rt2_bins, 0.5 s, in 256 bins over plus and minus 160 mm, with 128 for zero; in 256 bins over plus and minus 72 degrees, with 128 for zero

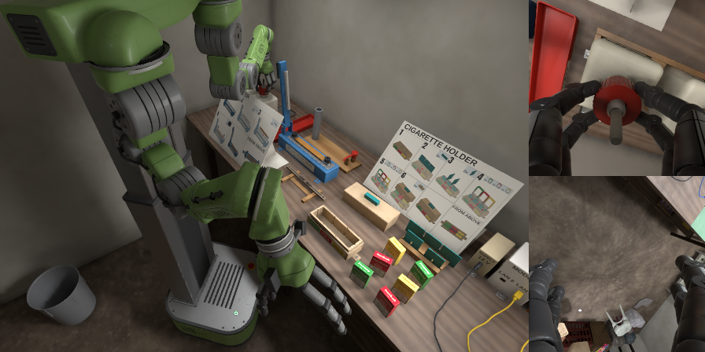R 438 -405 360, 37 -21 -90, 91 -12 40, 126, tips 18 -74 147, 18 74 147, -18 74 147, -18 -74 147. L 75 695 193, 0 0 -100, -94 35 0, 35, tips 19 25 146, 18 -25 146, -18 -24 146, -18 25 146. Base. Camera 434 -629 898, -19 70 -69, 97 25 -1

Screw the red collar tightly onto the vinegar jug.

0 128 128 128 128 128 128 0 128 128 128 128 128 128 128 128 128 128 128 128 128 129 128 129 128 28 215 128 128 128 128 128 128 128 128 128 128 128 128 128 128 128
